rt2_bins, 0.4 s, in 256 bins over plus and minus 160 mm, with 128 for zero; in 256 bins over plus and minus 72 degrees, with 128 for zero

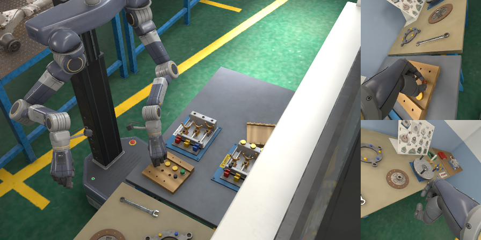R 356 -521 221, 0 0 -100, 67 -75 0, 10, tips 18 29 106, 18 65 108, 6 43 74, -10 40 66, -21 39 59. L 454 -169 41, 0 -1 -100, -75 67 0, 1, tips 15 -34 124, 16 -56 125, 6 -44 72, -10 -40 64, -21 -39 57. Base. Camera 1178 -912 1358, -43 56 -71, 80 60 -2

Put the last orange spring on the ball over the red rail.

0 128 128 128 128 128 128 227 128 128 128 128 128 128 128 128 128 128 128 128 128 128 128 128 142 161 129 129 128 255 128 127 128 128 128 128 128 128 125 128 128 125 128 128 126 128 128 128
